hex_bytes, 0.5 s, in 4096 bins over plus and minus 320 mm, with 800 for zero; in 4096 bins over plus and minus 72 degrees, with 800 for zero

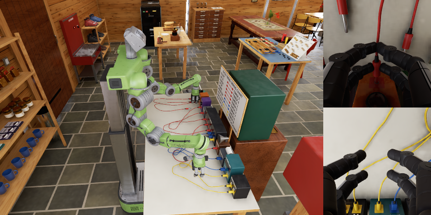R 194 1019 756, 0 100 0, -5 0 100, 31, tips 18 -23 147, 18 23 146, -18 23 147, -18 -24 147. L 292 1069 1612, -4 100 0, -4 0 100, 0, tips 18 4 145, 18 -5 146, -18 -11 145, -18 11 146. Base. Camera 1918, -1 57 82, 100 3 0

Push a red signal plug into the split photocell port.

8028017FF800800800C248008008008008008008008008008008008007868007F2800800800FF28008008008008008008008008008008008007FE800801
